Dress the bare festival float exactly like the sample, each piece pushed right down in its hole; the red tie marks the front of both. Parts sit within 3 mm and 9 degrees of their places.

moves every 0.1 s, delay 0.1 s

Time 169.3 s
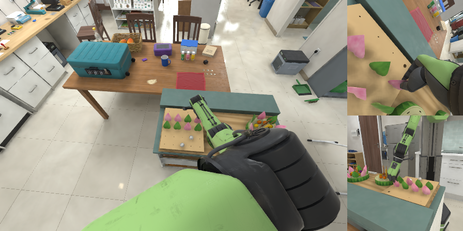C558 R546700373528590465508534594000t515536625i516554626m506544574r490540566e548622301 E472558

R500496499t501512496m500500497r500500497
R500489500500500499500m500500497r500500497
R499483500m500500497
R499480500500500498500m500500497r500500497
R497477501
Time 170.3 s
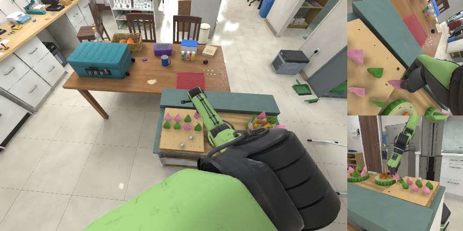C558 R542685377528589465510533594000t515537624i517554625m506544565r490542557e549621302 E472558

R479499521499489502500
R481499516500485501500
R483500511501482500500
R484500510501481499500
R485503509501483499500
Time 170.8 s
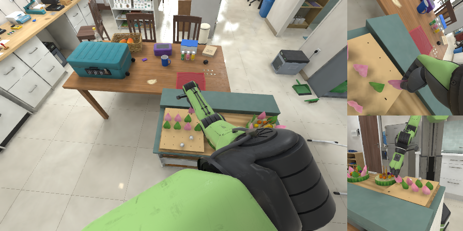C558 R533684386533589469491535593000t515537624i517554625m506545563r490543556e540616310 E472558

R487507507501486499500
R492508503501490499500
R496504501
hold
hold
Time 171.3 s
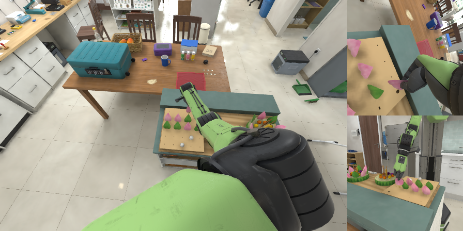C558 R528687389540589479472534590000t515537624i517554625m506545563r490543556e537615311 E472558

R500500500
B500500496
B500500484
B500500467
R502500499 B500500450
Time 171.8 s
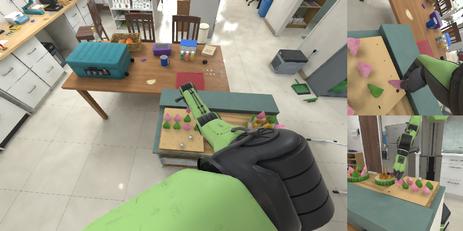C558 R528687389540589479472534590000t515537624i517554625m506545563r490543556e537616311 E472558

B500500438
R502500500 B500500431
B500500429
B500500431
B500500439
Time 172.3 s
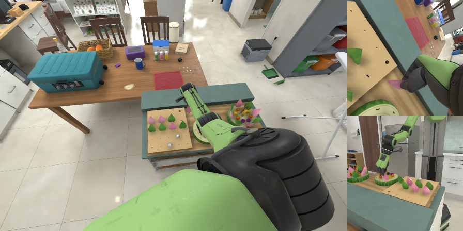C558 R528687389540589479472534590000t515537624i517554625m506545563r490543556e536616311 E472558

B500500451
B500500467
R499500500t502512496m500500499r500501500 B500500483
R498500500
R498499500
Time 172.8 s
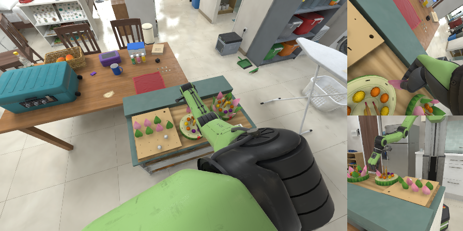C558 R528687389540589479472534590000t515537624i517554625m506545563r490543555e536616311 E472558

R499499500
hold
hold
R500505500501501501500
R499509500
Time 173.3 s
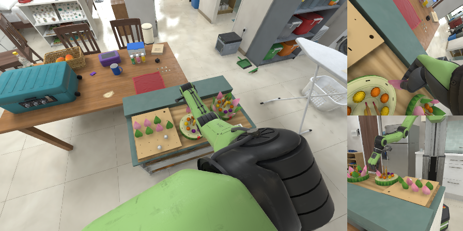C558 R528687389540589479472534590000t515537624i517554625m506545562r490543555e536615311 E472558

R499507500501501501500
R499502500
hold
hold
hold
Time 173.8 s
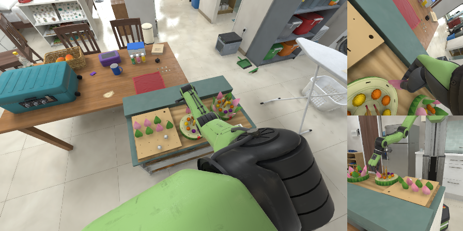C558 R528689389538590479473532591000t515537624i517554625m506545562r490543555e536616311 E472558

R501501498
R502501496
R502501495499500499500
R502501495
R501502496
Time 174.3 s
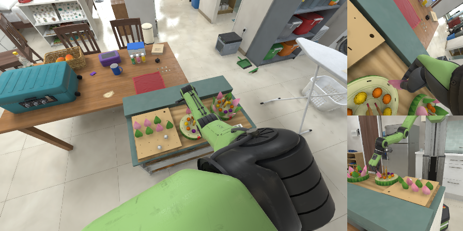C558 R528689388539590479473533591000t515537624i517554625m506545562r490543555e537616310 E472558

R500503498
R500503500
R500503500
R500504500
R500504500
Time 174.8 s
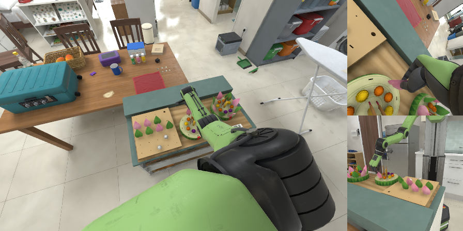C558 R529691387539590479473533590000t515537624i517554625m506545562r490543555e537617309 E472558

R500504500500500500500
R500504500
R500505500
R500505500
R500505500500500501500
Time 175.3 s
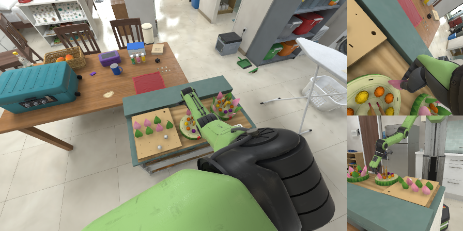C558 R529693387538590478473533590000t515537624i517554625m506545562r490543555e536616310 E472558

R500506500
R500506500
R500505500
R500505500
R500505500
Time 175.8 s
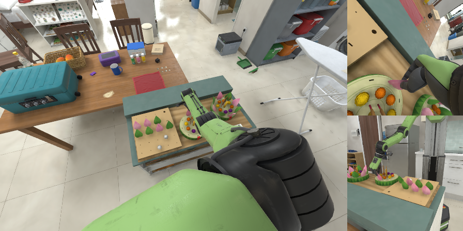C558 R529696387538590478473533590000t515537624i517554625m506545562r490543555e535615311 E472558

R500503500
hold
hold
Rt503511496
R500501500t501505498i500495498
R500500499t500499500i500501500
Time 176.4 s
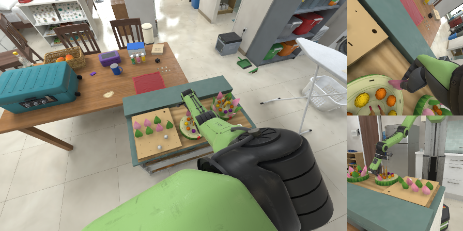C558 R529697388537590479472533590000t515537624i517554625m506545562r490543555e535615312 E472558

Rt500499500i500502500
R500499500t500498500i500503500
R500493503t500496500i500504500
R499487505t500495500i499506500m500499503r500499503
R497482507t500497500m500499504r500497506
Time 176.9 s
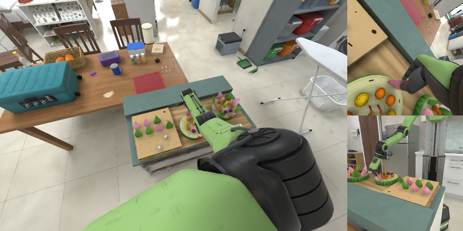C558 R529695388538590478473533590003t515533624i516558625m506545563r490543556e535615312 E472558

R495481505500500500500i499504500m500499508r500497506
R486482499500500501500r500498506
R476487490499500503500r500500505
R463492483498500505500m500500502
R456495479498501507500m500500502r500500502
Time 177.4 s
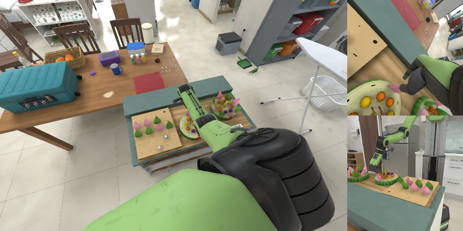C558 R521687387536591478472533590007t515531624i515563625m506544571r490540565e534616310 E472558

R450499477497502508500m500500502
R450500477497503509500m500500502
R449500477496504509500m500500502
R450500476496505509500
R449500476496505510500
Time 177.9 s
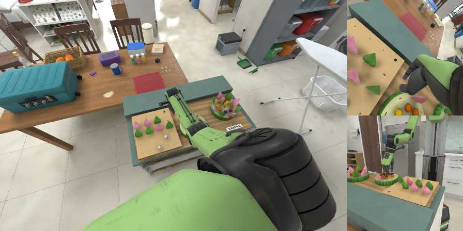C558 R496687375520594472471533590007t515531624i515563625m507543574r490540566e526621302 E472558

R449500476496505510500
R449500477495505510500
R449500477495505509500
R449500477495505509500
R449500476495505509500
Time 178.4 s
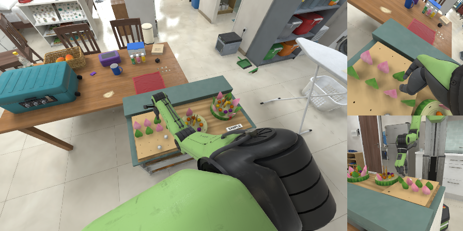C558 R469687363502593463474536590007t515531624i515563625m507543574r490540566e514622297 E472558

R449501476495504509500
R450502476495503508500
R452504478495502507500
R458507480496501506500
R469510485498501504500
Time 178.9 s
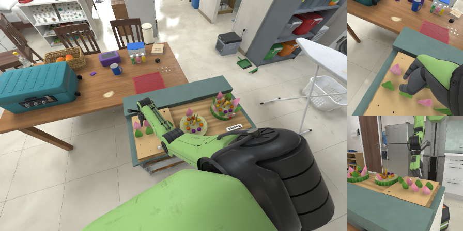C558 R443688351487588455473540588007t515531624i515563625m507543574r490540566e501619294 E472558

R481511491499501503500
R492507496
R497503498
hold
hold
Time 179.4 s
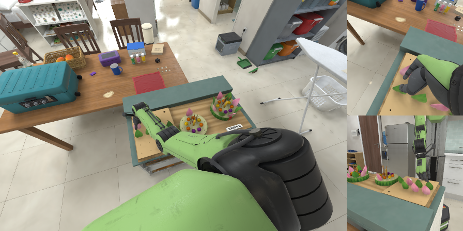C558 R436691347483587454473541587007t515531624i515563625m507543574r490540566e496615295 E472558

R501505498t500498500i500501500
R502511496
R502514494
R502514494
R502514494
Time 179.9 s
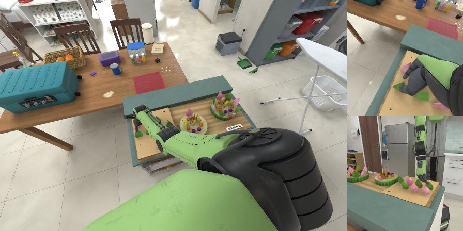C558 R437696346483587454473541587009t515529624i516564625m507543574r490540566e496615294 E472558

R502512495
R501507498
hold
hold
hold
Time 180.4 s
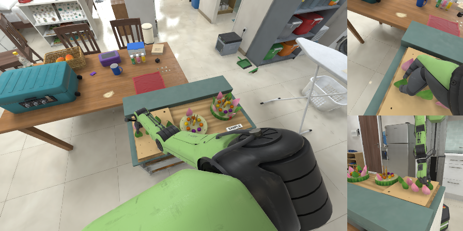C558 R437700344483587454473541587010t515529624i516564625m507543574r490540566e496615295 E472558

R500500500
Rt500504500i500496500
Ri500495500
Rt500504500i500495500
Rt500504500i501495500
Ri501495500
Rt500503500i501495500
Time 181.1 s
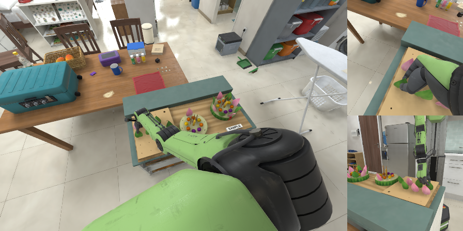C558 R437700344483587454473540587001t515534624i516558626m507543574r490540566e496615295 E472558

Rt500504500i500495500
Rt500501500
Rt500504499i500495498m500500499r500500499
Rt501508497i502491496m500500497r500500497
R500499500t501512496i502490495
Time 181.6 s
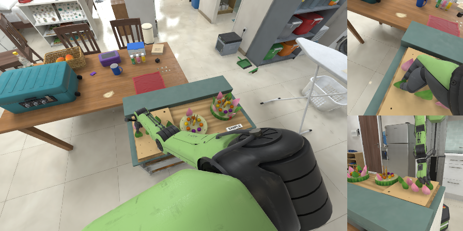C558 R437700344483587454473540587000t515535625i516553626m507544574r490540565e496615295 E472558

R500492500m500500497r500500497
R500485500t501512496i502489496m500500497r500500497
R500480500499499500500m500500497
R501478500500496499500m500500497r500500497
R504479498501487497500
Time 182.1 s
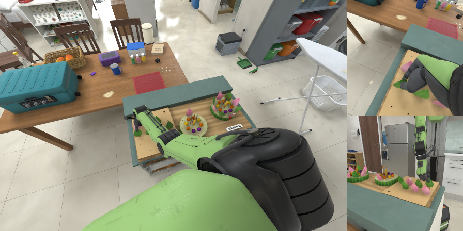C558 R437693345483587454472541587000t515537624i517554626m507544569r490540561e497617292 E472558

R507481496502476494500i501488496m500500497r500501497
R511485494502465491500
R515490492502457490500t502511497m500500497r500501498
R518495490501454491500
R520498488500453493500
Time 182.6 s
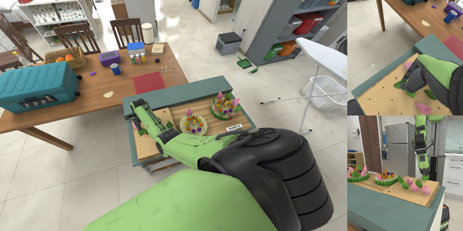C558 R444686342520588458435544562000t515537624i516553626m507544565r490541557e496617293 E472558

R522498487499452495500m500501498r500501499
R525499486498452496500
R528500487497452498500
R532500488496452499500
R536499490495452500500
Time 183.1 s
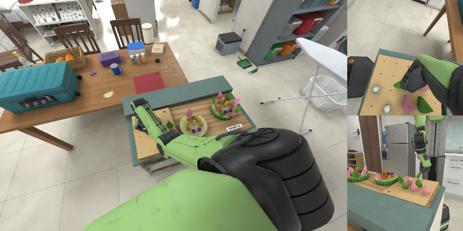C558 R458685337551585488414550492000t515537624i516553626m507545563r490542556e497617292 E472558

R539499492493453501500
R543499495492453501500
R546498498491454502500
R548499502490457502500
R545501504490463502500
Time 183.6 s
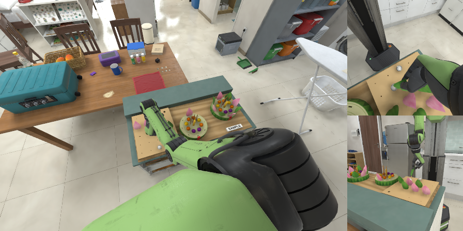C558 R479684334544588519449542425000t515537624i516553626m507545562r490542556e505623287 E472558

R536504505492473501500
R524506504495483501500
R513505502498492500500
hold
hold
